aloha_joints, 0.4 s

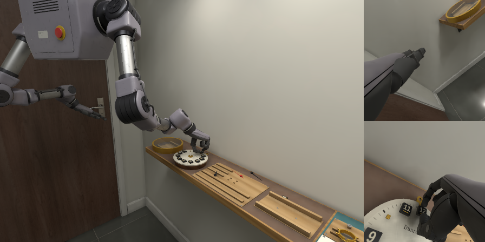R joints -29 19 97 -27 -52 72, 275 -465 35, -3 -11 -99, 66 -74 6, 5, tips 15 31 108, 22 58 110, 5 45 62, -12 43 56, -28 40 51. L joints -40 10 131 27 -58 -33, 241 239 108, 0 0 -100, -82 57 -1, 29, tips 56 -104 75, 30 -143 96, 5 -153 102, -20 -145 97, -44 -123 85. Torso joints 660. Base. Camera -623 -716 466, 89 36 -28, 37 -93 0
[-0.690, 0.179, 2.285, 0.476, -1.020, -0.581, 0.31, 0.056, -0.104, 0.075, 0.030, -0.143, 0.096, 0.005, -0.153, 0.102, -0.020, -0.145, 0.097, -0.044, -0.123, 0.085, -0.506, 0.324, 1.689, -0.470, -0.910, 1.260, 0.05, 0.015, 0.031, 0.108, 0.022, 0.058, 0.110, 0.005, 0.045, 0.062, -0.012, 0.043, 0.056, -0.028, 0.040, 0.051, 0.660, 0.000, 0.000, 0.000]

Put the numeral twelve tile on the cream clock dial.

[-0.690, 0.180, 2.285, 0.476, -1.020, -0.580, 0.30, 0.055, -0.104, 0.075, 0.030, -0.143, 0.097, 0.005, -0.153, 0.103, -0.020, -0.145, 0.097, -0.044, -0.123, 0.085, -0.510, 0.337, 1.675, -0.437, -0.874, 1.303, 0.00, 0.017, 0.040, 0.105, 0.021, 0.050, 0.106, 0.005, 0.045, 0.062, -0.012, 0.043, 0.056, -0.027, 0.039, 0.051, 0.660, 0.000, 0.000, 0.000]
